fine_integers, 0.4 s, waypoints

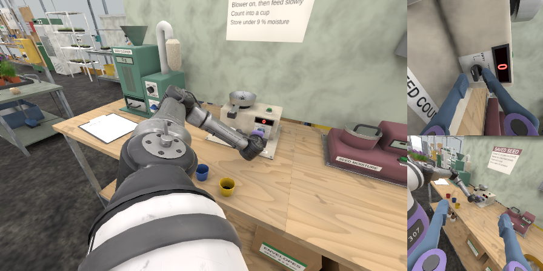R 373 -72 375, -1 99 -12, 100 1 1, 100. L 522 644 57, 69 69 -24, 17 17 97, 28. Camera 66 85 491, 24 80 -55, 96 -29 0
37312,-7248,37473,-12898,-13102,-11443,10000,52192,64351,5709,8280,19968,15613,2849

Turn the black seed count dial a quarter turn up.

37299,-7267,37479,-12896,-13100,-11444,10000,53070,65178,5394,8284,19965,15609,1977
